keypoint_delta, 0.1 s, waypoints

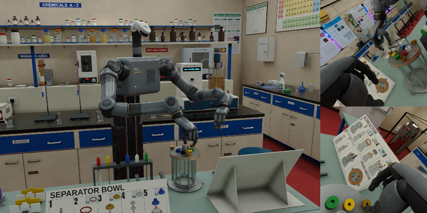R 142 464 1371, 0 100 0, 75 0 -66, 18, tips 17 22 123, 26 70 125, 6 43 75, -13 40 67. L 333 449 1590, -12 94 -32, 33 35 88, 19, tips 16 -22 123, 26 -71 125, 6 -44 74, -13 -41 66. Base. Camera 730, 0 20 98, 100 2 0

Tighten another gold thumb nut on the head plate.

R496528485496500502503500497t500500501i500500500m500500500r500500500 L500500500500498497503502505t500500500i500500500m500500499r500500499 B500500500
